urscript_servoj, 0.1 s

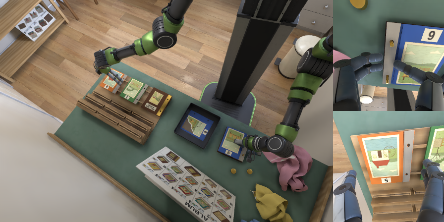R joints 64 23 54 -29 -47 -131, 289 -745 61, 0 2 -100, 15 99 2, 126, tips 0 -81 142, 12 80 143, -12 80 143. L joints -5 -2 80 41 -81 83, 429 118 25, 0 0 -100, -8 -100 0, 20, tips 0 19 128, 12 -19 130, -12 -18 130. Torso joints 789. Base. Camera 677 -95 1011, -29 -23 -93, -36 92 -12
servoj([1.1241, 0.4014, 0.9424, -0.5101, -0.8222, -2.2910]) # right
rq_move(0) # right
set_thumb([0.000, -0.081, 0.142]) # right
set_index([0.012, 0.080, 0.143]) # right
set_middle([-0.012, 0.080, 0.143]) # right
servoj([-0.0872, -0.0294, 1.3951, 0.7143, -1.4079, 1.4413]) # left
rq_move(214) # left
set_thumb([0.000, 0.019, 0.128]) # left
set_index([0.012, -0.019, 0.130]) # left
set_middle([-0.012, -0.018, 0.130]) # left
set_torso([0.789])
set_base([0.000, 0.000, 0.0000])

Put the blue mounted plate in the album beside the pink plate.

servoj([1.1243, 0.4021, 0.9414, -0.5097, -0.8220, -2.2912]) # right
set_thumb([0.000, -0.081, 0.141]) # right
set_index([0.012, 0.081, 0.143]) # right
set_middle([-0.012, 0.081, 0.143]) # right
servoj([-0.0891, -0.0301, 1.3993, 0.7132, -1.4099, 1.4453]) # left
rq_move(207) # left
set_thumb([0.000, 0.022, 0.130]) # left
set_index([0.012, -0.019, 0.131]) # left
set_middle([-0.012, -0.018, 0.129]) # left
set_base([0.000, 0.000, -0.0002])
